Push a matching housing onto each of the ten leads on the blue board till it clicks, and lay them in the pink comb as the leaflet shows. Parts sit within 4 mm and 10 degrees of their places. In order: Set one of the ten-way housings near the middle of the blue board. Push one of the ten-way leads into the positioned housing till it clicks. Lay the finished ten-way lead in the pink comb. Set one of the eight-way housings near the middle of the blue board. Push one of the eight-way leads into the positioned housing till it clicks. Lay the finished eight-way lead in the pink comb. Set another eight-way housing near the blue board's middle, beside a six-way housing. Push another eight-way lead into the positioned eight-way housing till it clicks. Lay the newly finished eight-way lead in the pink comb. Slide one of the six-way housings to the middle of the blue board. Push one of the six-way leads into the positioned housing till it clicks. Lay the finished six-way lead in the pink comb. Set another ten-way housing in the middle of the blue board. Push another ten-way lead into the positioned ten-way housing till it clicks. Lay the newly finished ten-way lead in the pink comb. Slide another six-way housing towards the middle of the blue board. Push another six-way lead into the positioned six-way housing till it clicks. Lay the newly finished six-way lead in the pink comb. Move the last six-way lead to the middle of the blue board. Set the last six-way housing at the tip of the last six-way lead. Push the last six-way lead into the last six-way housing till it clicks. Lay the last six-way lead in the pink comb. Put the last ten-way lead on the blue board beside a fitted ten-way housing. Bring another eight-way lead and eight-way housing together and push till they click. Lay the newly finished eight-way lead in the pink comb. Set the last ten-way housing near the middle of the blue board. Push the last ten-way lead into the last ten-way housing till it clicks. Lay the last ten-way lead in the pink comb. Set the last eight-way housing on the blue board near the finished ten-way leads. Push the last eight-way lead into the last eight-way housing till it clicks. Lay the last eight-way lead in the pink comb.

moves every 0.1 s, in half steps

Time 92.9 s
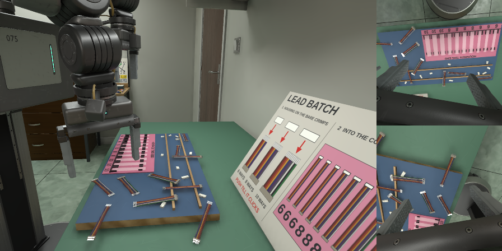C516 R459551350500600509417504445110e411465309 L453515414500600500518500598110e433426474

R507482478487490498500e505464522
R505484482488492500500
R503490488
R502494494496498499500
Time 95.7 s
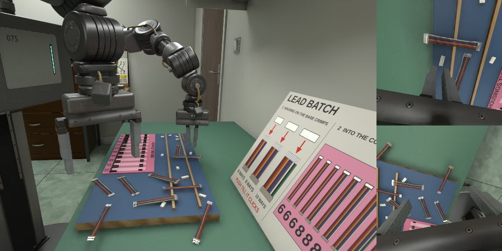C516 R460548346500600500420500440110e412459313 L503574436500600500400500506011e462480478

L494528480
L496528488
L499522497
L502514501e503520502
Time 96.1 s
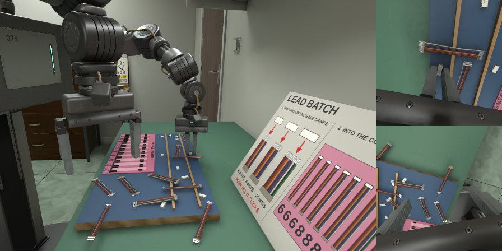C516 R460548346500600500420500440110e412459313 L503580434500600500400500506011e462484475

L500506500
hold
L500500500500500500489
hold
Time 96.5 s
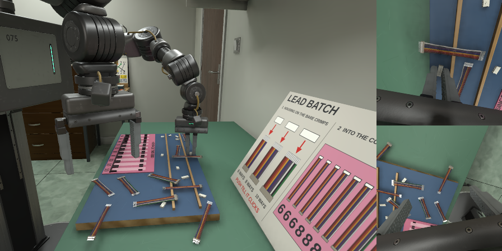C516 R460548346500600500420500440110e412459313 L503580434500600500400500506010e462486475

hold
hold
L500494500
L500482500
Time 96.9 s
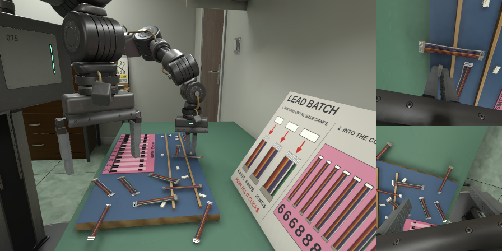C516 R460548346500600500420500440110e412459313 L503580433500600500400500506007e462486475

L497472498500490500500
L493468493500474500500
L487474484500448500500
L480480472500420500500
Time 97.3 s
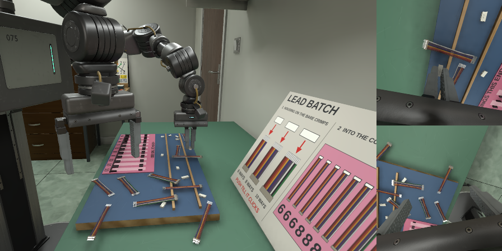C516 R460548346500600500420500440110e412459313 L501574431500600499402500482007e462483476

L474488466500398500500
L474494464500392500500e496514483
L474498466500390500500e492506476
L474500466500392500500e492504476
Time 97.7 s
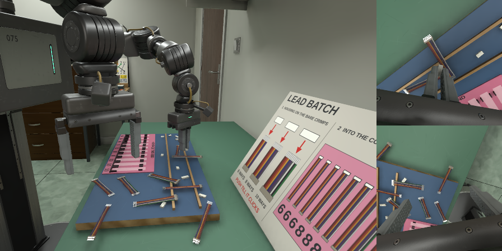C516 R460548346500600500420500440110e412459313 L497573425500600500432500426007e461485472

L475498465500390500500e493498478
L474500464499390502500e493498478
L474500464499390502500e490496475
L474500464500390500500e490500475
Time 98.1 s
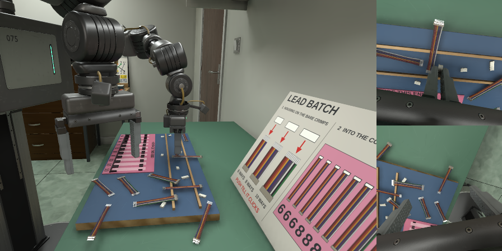C516 R460548346500600500420500440110e412459313 L491573417500600500510500400007e460485468

L474500466500390500500e491500477
L472500465500388500500e489502473
L475498465500390500500e489500473
L474500464500388500500e486502470
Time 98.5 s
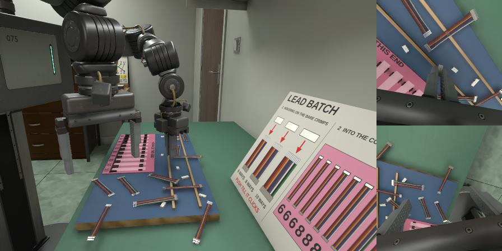C516 R460548346500600500420500440110e412459313 L486573411500600500569500427007e458485462

L474504466500390500500e487502472
L474508466499392502500e487510472
L477514469499404502500e487514472
L483522475500424500500e493518478
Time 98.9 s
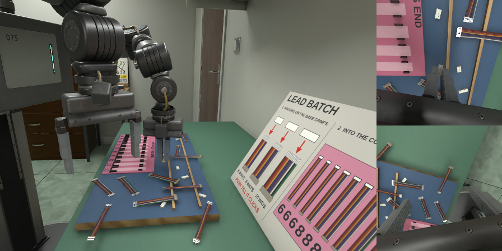C516 R460548346500600500420500440110e412459313 L481575404500600500600500498007e455486457

L490528486500454500500
L494526494
L500518500500494500500
L499514502
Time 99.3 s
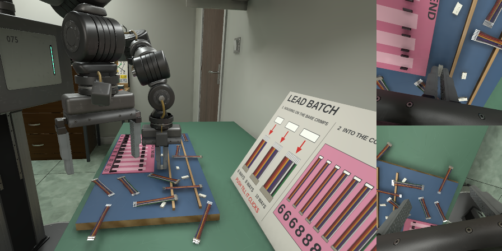C516 R460548346500600500420500440110e412459313 L480580403500600500599500512007e454490455

L500508500500500500514
L500504500500500500506
hold
hold
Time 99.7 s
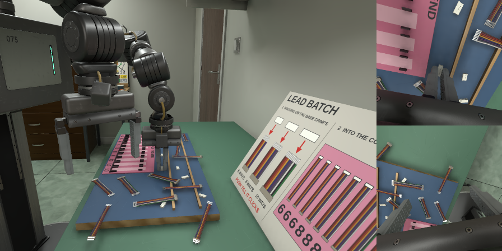C516 R460548346500600500420500440110e412459313 L480580403500600500599500512008e454491454

hold
hold
R502508508500500500460 L500492500
R504520524500500500460 L500482500
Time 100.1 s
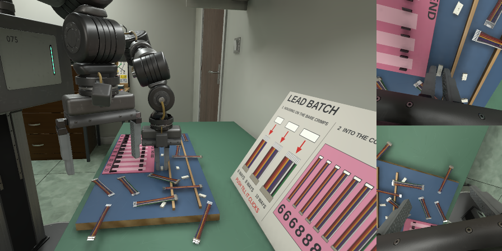C516 R460548346500600500420500440110e412460313 L480580403500600500599500512013e454491454

R507544548500500500460 L503472509498510499500
R512566573500500500460e554534545 L513470528500528500500
R518584590500500500460e564546556 L530472553500558500500
R519590599500500500460e568554568 L544480579500590500500
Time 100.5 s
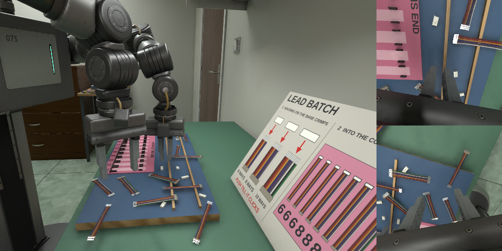C516 R463560358500600500420500440056e421466321 L483575407500600500600500494013e456485460

R515582586500502500467 L553488599500610500500
R511564567 L555494605500620500500
R507540540 L557500606500620500500
R502520518 L555506605500620500500e518482571
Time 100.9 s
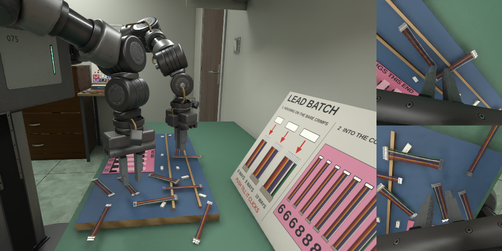C516 R465574373499600500419499441023e430475331 L495574430500600499559500419013e461478475

L550514592501606498500e517506561
L538522570501582498500e514520548
L522526543500552500500e510528525
L511524519500524500500
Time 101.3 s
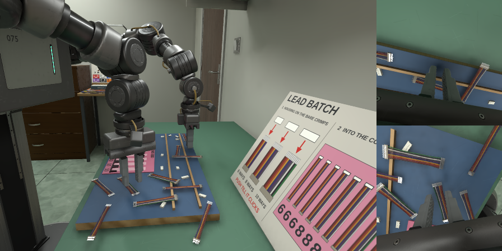C516 R465574373500600500419500441023e431476331 L501577442500600500515500401013e464480485

R499498497 L502520504
L498512499
L498506499
hold
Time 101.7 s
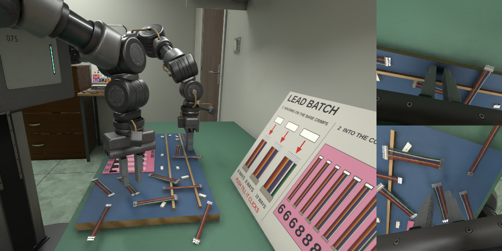C516 R465574372500600500419500441023e431475331 L502580442500600500512500401013e464482485

hold
hold
R502512501500498500500
R502524501500496500500
R501532503
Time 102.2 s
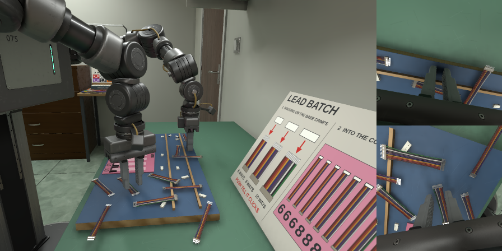C516 R466577373500600500420500440023e431477332 L502580442500600500513500401013e464482485

R499528502
R500520500 L500500500
R500512500
hold
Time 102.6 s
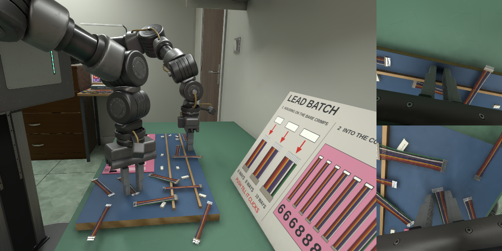C516 R466580373500600500420500439023e432480332 L502580442500600500513500401013e464482485

R500502500500500500477
hold
hold
hold
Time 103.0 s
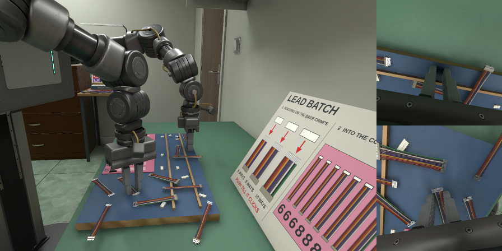C516 R466580373500600500420500439017e432480332 L502580442500600500513500401013e464483485

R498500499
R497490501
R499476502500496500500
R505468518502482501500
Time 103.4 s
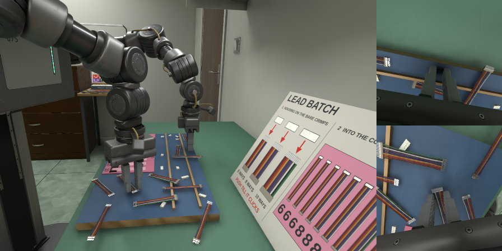C516 R465578373500600500421500439017e432479332 L502580442500600500513500401013e464483485

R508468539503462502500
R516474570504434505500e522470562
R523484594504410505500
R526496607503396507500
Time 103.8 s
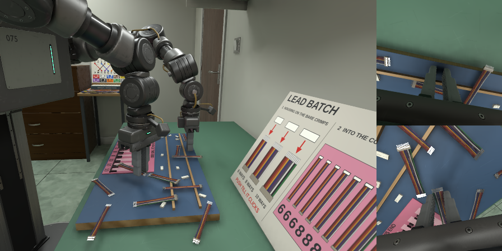C516 R469573387496600502459500409018e435474342 L502580442500600500513500401013e464482485

R524508606502396508500
R519518584502418508500
R512524558501442506500
R506524528502468501500
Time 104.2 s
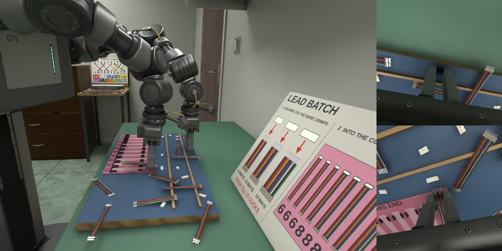C516 R472577403491600499510500401017e441475364 L502580443500600500513500401013e464483485

R502518508
R500512500
R500508500
R500504500 L500500500
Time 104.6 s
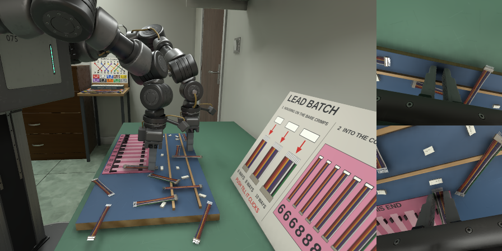C516 R473579403491600499512500401017e441477365 L502580442500600500513500401013e464482485

hold
hold
hold
hold
hold
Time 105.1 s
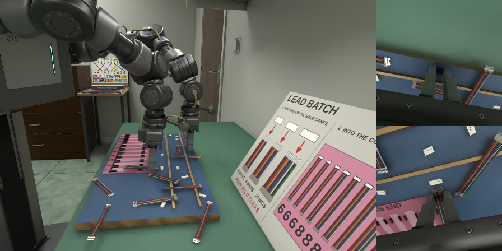C516 R473579403491600499512500401017e441477365 L502580442500600500513500401013e464483485

hold
hold
hold
hold
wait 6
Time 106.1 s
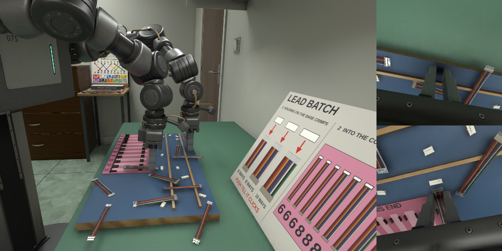C516 R473579403491600499512500401017e441477365 L502580442500600500513500401013e464483485

hold
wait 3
R506500499 L496500499
R510500499 L489500498
R512502500 L487500498
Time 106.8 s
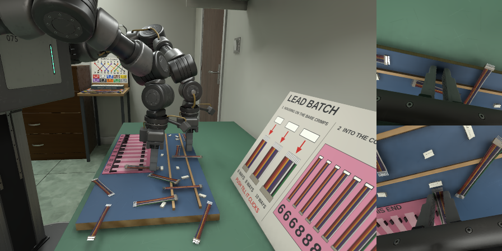C516 R474579403491600499512500401017e441477366 L501580442500600500512500401013e464482485

R511502502 L487500498
R511500502
R513500502
R513500502499500497500
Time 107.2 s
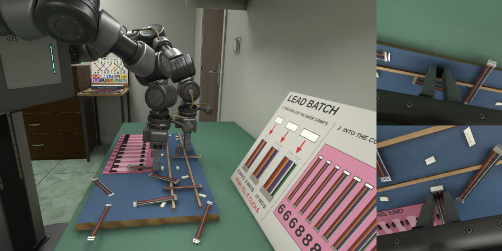C516 R476580403491600499512500401017e441478367 L499580442500600500513500401013e465482486

R513500502
R511500502
R511500502501500498500 L500502500
R511500502 L500506500
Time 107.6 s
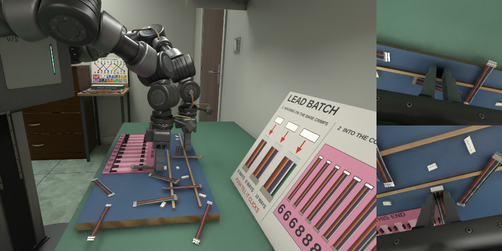C516 R479580403493600499512500401017e442479369 L499580442500600500513500401013e465482486

R512500500 L498506499
R511500502 L496508499
R511500502 L494510498
R512500500 L491514499
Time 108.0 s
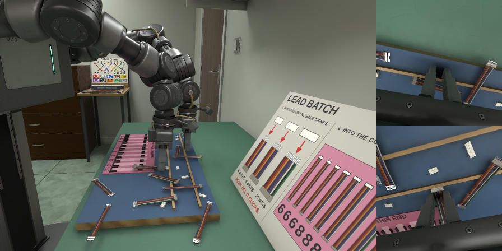C516 R480580404492600499512500401017e442479370 L499580442501600500513500401013e465482486

R516500501e502512501 L489516498
R519500503501500496500 L487518498
R522500503 L485520497
R522500503 L482524498
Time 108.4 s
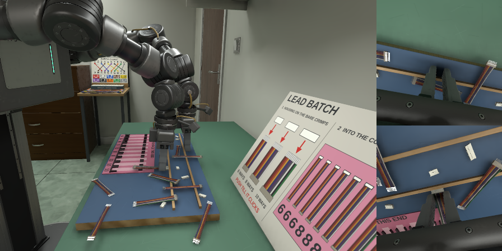C516 R480580404491600499513500401017e442481371 L499580442502600500513500401013e465482486

R525498502 L481526497
R529498502 L479528496
R534498503 L476530496500502507500
R536498504 L474532495
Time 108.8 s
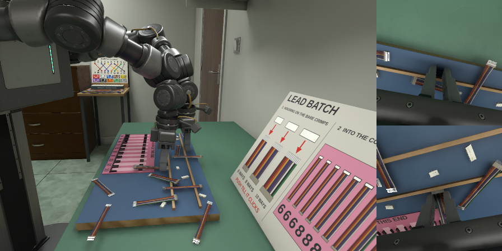C516 R481580404489599498513500401017e442482373 L499580442504600500513500401013e465482486

R537500505 L472532496
R538500503
R536500504 L473530497
R522500503 L483524496
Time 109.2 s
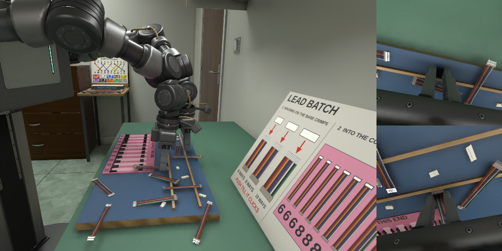C516 R481580404488599498513500401017e442482374 L499580442505600500513500401013e465482486

R509498501503500488514 L494518498
R507498500502500489506 L498514499
R506498502 L502506501
L503492502
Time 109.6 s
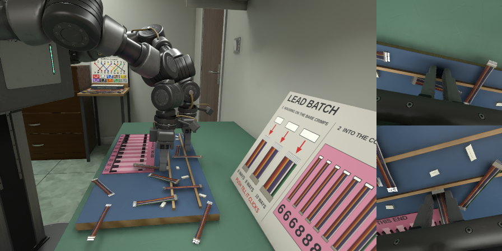C516 R481580404492600499513500401023e442481371 L499580442501600500512500401013e464483486

R504498501 L505474503500496500508
R491496496 L500464507500482500500
R474496495501500496500 L491468518500462500500
R461498494501500496500 L483478534500432500500
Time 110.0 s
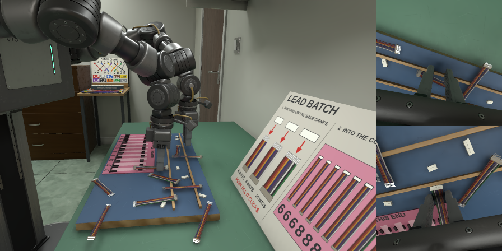C516 R479579403494600499513500401023e442480368 L499575444500600500524500403021e465479488

R460500495 L477484547500406500500
R474500500501500498500 L476492556499392502500e506508575
R489500502501500498477 L476498556499390502500e503510576
L475500557500388500500e500510569
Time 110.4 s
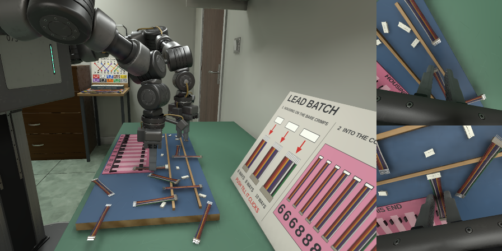C516 R473579403496600499512500401018e441478362 L494573455500600500585500448021e466480502

L474500555500388500500e497502563
L474500555500388500500e495500563
L474500555499386502500e492492559
L474502555499388502500e491498558
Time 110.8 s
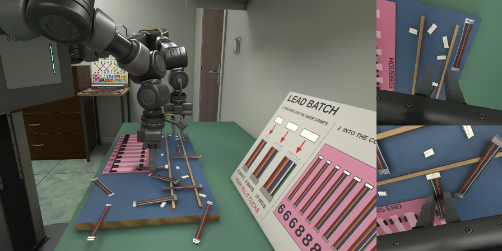C516 R473579403496600500512500401017e441478362 L489573466500600500598500521021e465481515

R500498500 L474500555499388502500e489498557
R494492498 L474502555500388500500e487496556
R485484497 L475502553500392500500e487496549
R464484496501500498500 L480504542499414502500
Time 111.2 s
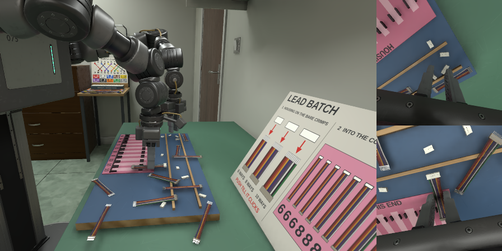C516 R472578403496600500513500401017e441477361 L485573475501600500564499576021e462480526

R445488493501500496500 L486506529499438502500
R433492492502500494500 L491506513500468500500
R433494492502500494500 L497502505
R457502496501500496500
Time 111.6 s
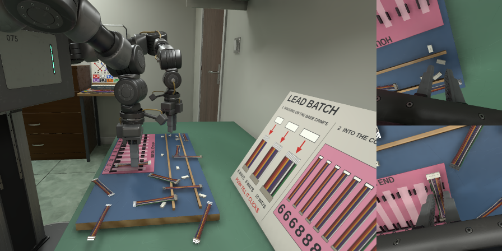C516 R461576401500600500512500401017e439474353 L483574479501600500540500592021e461481531

R482510498
R497510501
hold
hold
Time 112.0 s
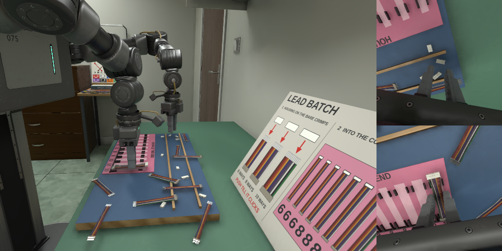C516 R458577401501600500513500401017e439475352 L483574479500600500540500591021e461481531

hold
hold
hold
R502502501 L499512502499498502500
R503506499 L495524504
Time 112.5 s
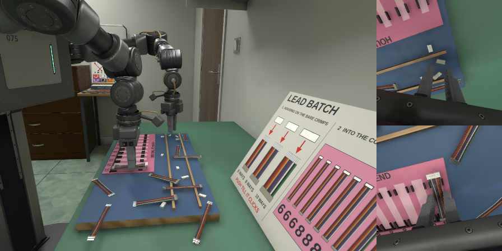C516 R458577401501600500513500401017e439475352 L483575479500600500540500592021e461482531

R501508498 L495530504
R500510500 L497528501
R500508500 L500518500
R500506500500500500515 L500510500
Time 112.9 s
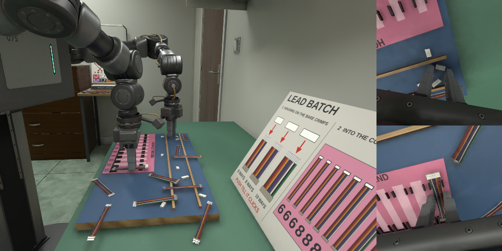C516 R458579401501600500513500401017e439477353 L482580479500600500540501592021e462485531

R500502500500500500506 L500504500
hold
hold
L500500500500500500479
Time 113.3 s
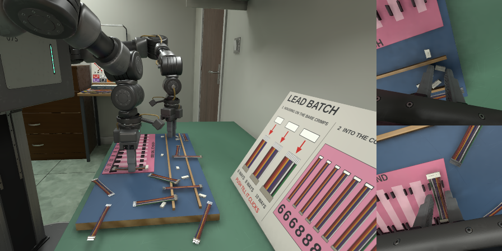C516 R458579401501600500513500401023e439477353 L482580479500600500540500592021e462486531

hold
R500500500
hold
R500498500
R500490500
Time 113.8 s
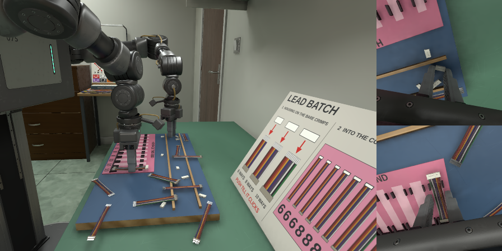C516 R459579401501600500513500401023e439477353 L482580480500600500540500592018e462486531

R499482497500502500496
R495476482500516500500
R489474462500532500500e485478464 L500498500
R483476431500558500500e476482434 L500488500
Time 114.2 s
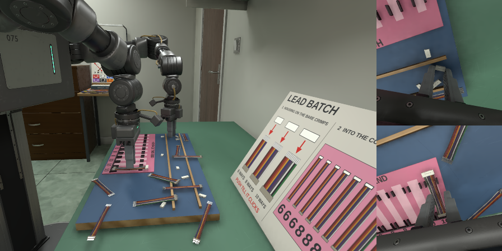C516 R458575398501600500502500400019e438474349 L482580480500600499540501592018e462486531

R477482406500578500500e467490412 L499476497500502500500
R472492393501592503500e460502397 L499470483500516500500
R472500393501590503500 L498470463502538501500
R476506415501574503500 L498476437502568501500e513472439
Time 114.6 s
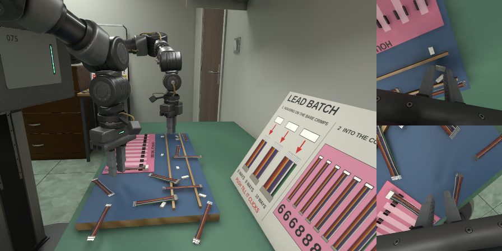C516 R453573379500600500448500414019e430473331 L482575477500600500550500587018e462482529

R484506440500552500500 L498482415500594500500e516474417
R492504468500528500500 L497492402500608500500e515476404
L496496400500612500500e511482402
L497500402498610499500e506484403
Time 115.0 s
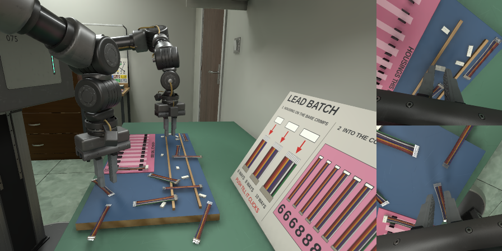C516 R451574371500600501429501430019e426475323 L482573459499600501593501536018e465478511

L498498401498612499500
L499500399498614499500
L497500398500614500500
L496500400500612500500e482482393
